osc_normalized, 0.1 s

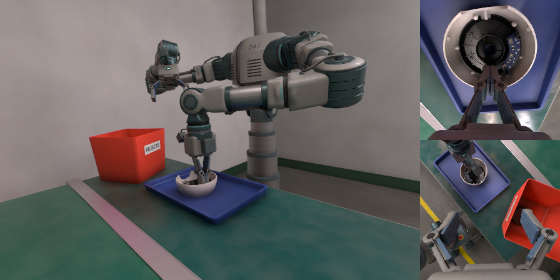R 436 -18 262, 28 49 -82, 87 -50 0, 96. L 467 208 35, 0 3 -100, -100 0 0, 0. Camera 768 681 264, -56 -80 -19, -81 58 -6

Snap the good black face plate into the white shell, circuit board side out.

[0.000, 0.001, 0.000, 0.000, 0.000, 0.000, -1.00, -0.018, -0.001, 0.000, 0.000, 0.000, 0.000, 0.99]
